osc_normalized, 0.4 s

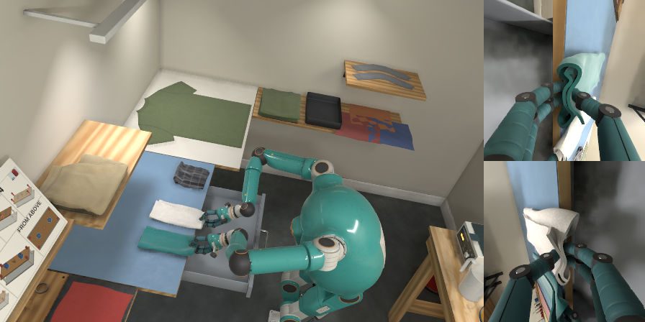R 587 -70 813, 83 0 -56, -56 0 -83, 3, tips 0 -14 147, 12 6 147, -12 7 148. L 600 94 814, 83 -1 -55, 55 0 83, 5, tips 0 16 147, 12 -7 148, -12 -6 148. Base. Camera 423 1268 2351, 2 -77 -64, -98 -13 13

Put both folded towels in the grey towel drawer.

[-0.160, 0.000, -0.008, 0.001, 0.091, 0.001, 1.00, 0.000, 0.000, 0.000, 0.000, 0.000, 0.000, 0.000, 0.000, 0.000, -0.169, 0.001, -0.008, 0.000, 0.092, -0.002, 1.00, 0.000, 0.000, 0.000, 0.000, 0.000, 0.000, 0.000, 0.000, 0.000, 0.000, 0.000, 0.000]
